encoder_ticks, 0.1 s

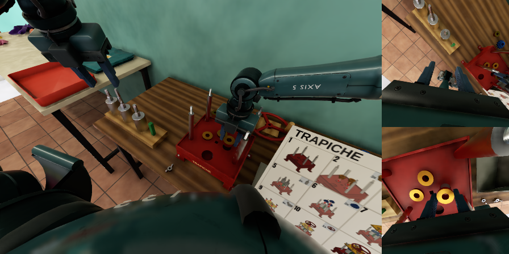R joints 106 11 -113 95 -75 70 -87, 424 0 152, -1 -1 -100, -26 -97 1, 39. L joints 125 81 -88 128 -77 109 -112, 333 341 354, 25 8 -96, 34 -94 1, 50. Torso joints 327. Base. Head 19 47. Camera 104 26 534, 64 23 -74, 33 -94 0
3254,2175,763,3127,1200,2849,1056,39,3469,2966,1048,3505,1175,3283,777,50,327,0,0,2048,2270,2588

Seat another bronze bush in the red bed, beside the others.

3247,2174,759,3127,1192,2842,1059,26,3469,2966,1048,3506,1175,3283,777,50,327,0,0,2048,2270,2588
